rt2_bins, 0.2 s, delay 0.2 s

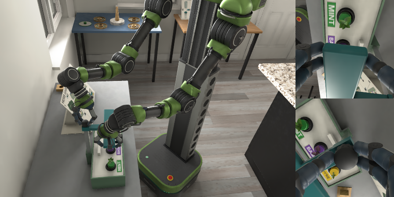R 698 -75 1106, 15 9 -99, 50 -87 0, 26, tips 0 -22 145, 12 20 146, -12 22 146. L 673 80 1064, -12 -17 -98, 80 -59 0, 51, tips 0 34 145, 12 -34 146, -12 -34 147. Base. Camera 1056 655 1916, -56 -52 -64, -72 70 6

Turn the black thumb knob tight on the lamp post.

0 127 128 128 129 127 51 239 128 131 126 128 126 127 128 127 127 128 128 128 128 128 128 182 128 128 128 128 128 128 128 128 128 128 128 128
